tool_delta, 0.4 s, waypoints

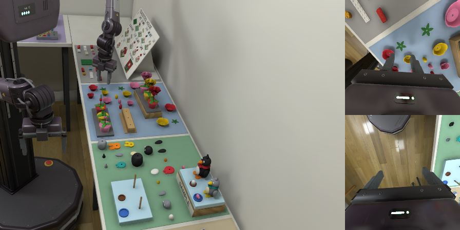R -296 802 805, 0 100 0, 97 0 26, 110. L -205 908 1453, -1 100 0, 96 1 -30, 43. Base. Camera 975, 10 59 80, 99 -16 0

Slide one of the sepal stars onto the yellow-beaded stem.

R500500500 L514495519499500506500 B500500500
